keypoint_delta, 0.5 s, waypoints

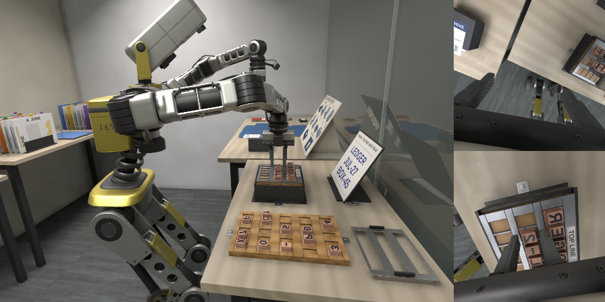R 172 330 926, 0 100 0, 98 0 -20, 33. L 132 116 1173, 0 100 0, 3 0 -100, 110. Base. Camera 1183, -2 28 96, 100 5 0

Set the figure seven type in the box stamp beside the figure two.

R463481420502499500502499500 L500500500 B500500500
